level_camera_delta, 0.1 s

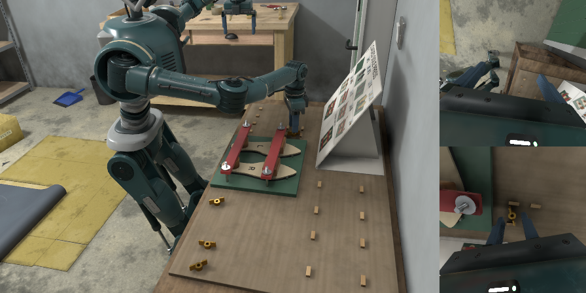R 210 679 1196, -1 100 0, -7 0 100, 35. L 47 443 1615, 0 100 1, 96 1 -27, 110. Base. Camera 730, -4 53 85, 100 8 0

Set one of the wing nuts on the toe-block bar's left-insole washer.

R501502499500500500500 B500500500
